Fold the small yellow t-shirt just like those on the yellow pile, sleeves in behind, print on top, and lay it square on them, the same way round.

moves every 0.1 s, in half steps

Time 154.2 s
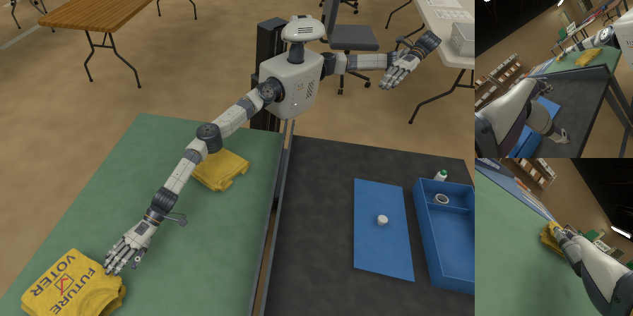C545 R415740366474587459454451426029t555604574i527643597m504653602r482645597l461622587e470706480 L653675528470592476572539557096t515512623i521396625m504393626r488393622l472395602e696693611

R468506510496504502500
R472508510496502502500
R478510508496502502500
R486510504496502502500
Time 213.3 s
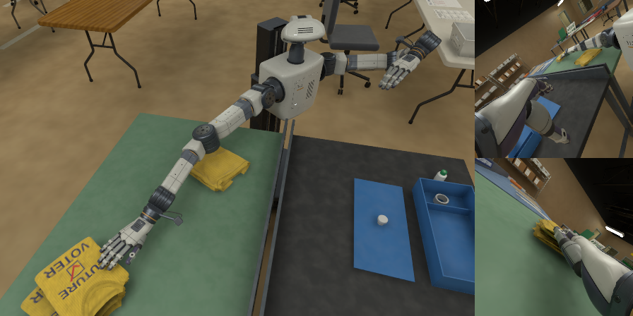C545 R410742369471585457453448429029t555604574i527644597m504653602r482644598l460624584e467710484 L653675528470592476572539557096t515512623i521396625m504393626r488393622l472395602e696693611

hold
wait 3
R498500498
R496500496
R496502494
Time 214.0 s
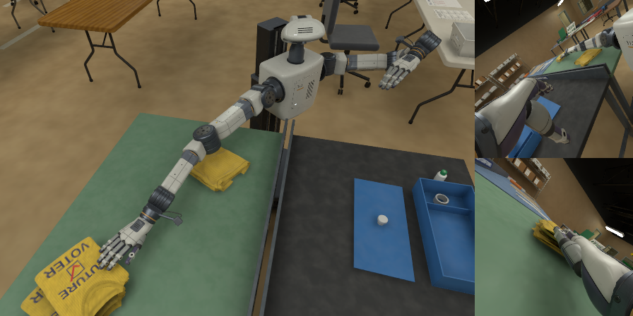C545 R410742369471585456453447429029t555604574i527644597m504653602r482644598l460624584e468711483 L653675528470592476572539557096t515512623i521396625m504393626r488393622l472395602e696693611

R496506492
R494508494
R498510494
R498510496
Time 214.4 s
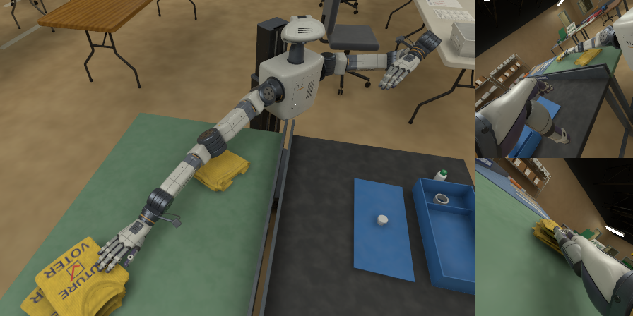C545 R409743368471585457453448429029t555604574i527644597m504653602r482644598l460624584e473711478 L653675528470592476572539557096t515512623i521396625m504393626r488393622l472395602e696693611

R500510498e520490482
R500510498m501500500e516488488
R500510500i500499501e508496492
R498506504l501499501e486514510
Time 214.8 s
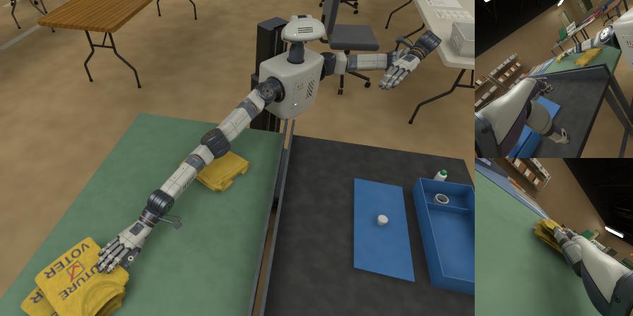C545 R409744367470585456453447430030t555604574i527644596m504654601r482645597l460624584e476709476 L653675528470592476572539557096t515512623i521396625m504393626r488393622l472395602e696693612

R502506504m500499501e472520524
R502504506i500498502
R506504506m500499502l500499501
R506504506i500498503
